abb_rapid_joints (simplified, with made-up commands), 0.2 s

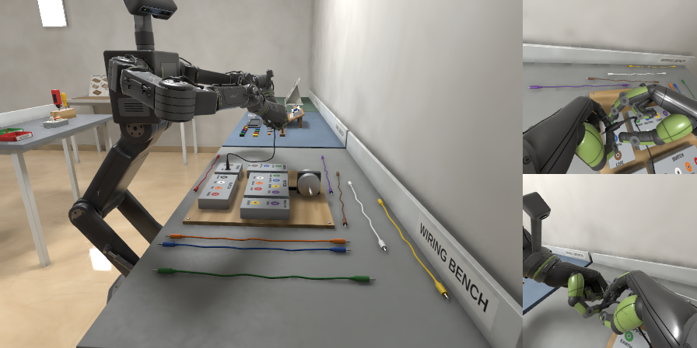R joints 77 49 -86 113 63 -30 75, 484 -17 190, -11 71 -70, 97 23 9, 22, tips 15 28 124, 24 65 126, 6 65 125, -10 40 66, -22 39 59. L joints 77 39 -81 106 75 -53 90, 479 -4 167, -28 -70 -66, -93 1 38, 0, tips 17 -36 106, 19 -56 107, 6 -45 62, -10 -42 56, -22 -42 51. Torso joints 422. Base. Camera 516 -1204 407, -6 94 -33, 100 6 0
T_ROB_R: MoveAbsJ [77.5,48.5,-86.0,113.1,63.2,-30.1,74.8], v10, fine, tool0;
T_ROB_R: g_MoveTo 22.1;
T_ROB_R: Set_thumb [15.1,28.1,124.4];
T_ROB_R: Set_index [23.8,65.4,125.7];
T_ROB_R: Set_middle [6.0,65.1,125.4];
T_ROB_R: Set_ring [-9.8,39.9,66.3];
T_ROB_R: Set_little [-21.5,39.3,59.1];
T_ROB_L: MoveAbsJ [76.8,39.0,-80.8,106.3,74.6,-53.0,90.4], v10, fine, tool0;
T_ROB_L: g_MoveTo 0.2;
T_ROB_L: Set_thumb [17.1,-35.6,105.9];
T_ROB_L: Set_index [18.6,-56.5,107.4];
T_ROB_L: Set_middle [6.4,-45.1,62.2];
T_ROB_L: Set_ring [-9.9,-42.1,56.2];
T_ROB_L: Set_little [-21.9,-41.8,50.9];
Set_torso [421.5];
Set_base [0.0,0.0,0.0];

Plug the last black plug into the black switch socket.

T_ROB_R: MoveAbsJ [77.6,48.5,-86.0,113.1,63.4,-30.1,74.7], v10, fine, tool0;
T_ROB_R: g_MoveTo 22.3;
T_ROB_R: Set_thumb [15.2,28.0,124.4];
T_ROB_R: Set_middle [6.0,65.3,125.5];
T_ROB_R: Set_ring [-9.8,40.0,66.7];
T_ROB_R: Set_little [-21.4,39.3,59.1];
T_ROB_L: g_MoveTo 0.0;
T_ROB_L: Set_thumb [18.4,-44.0,101.3];
T_ROB_L: Set_index [20.5,-47.9,103.0];
T_ROB_L: Set_middle [6.4,-44.3,62.7];
T_ROB_L: Set_ring [-10.4,-41.6,56.8];
T_ROB_L: Set_little [-21.5,-41.8,50.8];
Set_base [0.0,-0.1,0.0];
